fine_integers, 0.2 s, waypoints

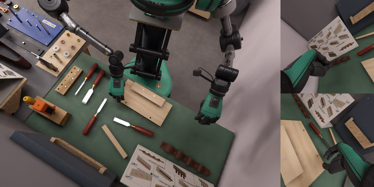R 459 -75 899, 0 0 -100, 97 22 0, 15, tips 15 32 124, 24 62 126, 6 62 125, -10 40 65, -21 39 58. L 512 297 1025, 25 -2 -97, -96 9 -26, 0, tips 13 -49 121, 22 -49 125, 3 -49 124, -13 -51 122, -28 -53 110. Base. Camera 714 62 1732, -33 -5 -94, -25 97 4
45887,-7548,89901,19550,24530,4,1493,1523,3211,12428,2372,6224,12592,639,6185,12530,-962,3971,6502,-2108,3909,5833,51177,29742,102451,-19918,21802,-2820,0,1309,-4945,12088,2171,-4868,12475,324,-4920,12429,-1251,-5105,12192,-2755,-5328,10955,0,0,0

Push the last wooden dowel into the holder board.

41562,-20878,90970,19599,24584,32,1509,1528,3138,12441,2374,6207,12593,643,6203,12539,-966,3973,6576,-2105,3903,5924,51089,29684,102491,-19909,21793,-2818,0,2058,-7972,10061,1825,-2800,11316,475,-3901,11857,-1253,-5162,12196,-2750,-5326,10956,5,-31,2
